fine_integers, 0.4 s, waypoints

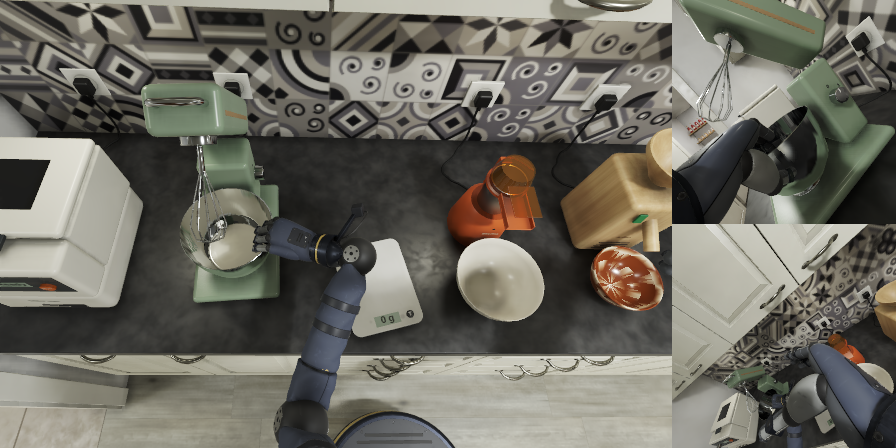R 332 -43 598, 29 93 -23, 93 -33 -15, 96, tips 15 -12 123, 21 106 124, 4 106 125, -13 107 122, -28 104 102. L 603 381 132, 20 53 -83, -28 -78 -56, 10, tips 16 -31 124, 20 -59 125, 5 -54 122, -12 -56 121, -27 -67 109. Camera 258 268 895, 45 -4 -89, 0 -100 4
33198,-4265,59828,-16809,-10538,-11845,9600,1494,-1202,12307,2112,10563,12425,395,10631,12533,-1255,10666,12163,-2813,10435,10223,60347,38109,13176,-25091,4395,-1409,972,1569,-3140,12399,2031,-5861,12469,502,-5364,12201,-1208,-5563,12139,-2731,-6732,10918

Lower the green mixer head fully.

33192,-4294,59840,-16808,-10538,-11848,9600,1492,-1200,12307,2112,10562,12425,393,10631,12533,-1256,10666,12164,-2814,10435,10224,62232,34615,27811,-21716,6282,-3186,4341,1516,-1683,12401,2071,-7635,12482,402,-7558,12504,-1211,-7723,12148,-2735,-7892,10936
